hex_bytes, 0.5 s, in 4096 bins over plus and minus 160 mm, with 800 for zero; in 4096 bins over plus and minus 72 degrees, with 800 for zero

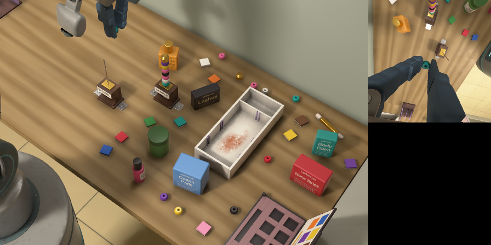R -178 969 986, 0 100 1, -59 1 -81, 17. Base. Camera 1176, 0 81 59, 100 0 0

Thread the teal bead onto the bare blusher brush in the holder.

835AC088F800800800DDE800800800
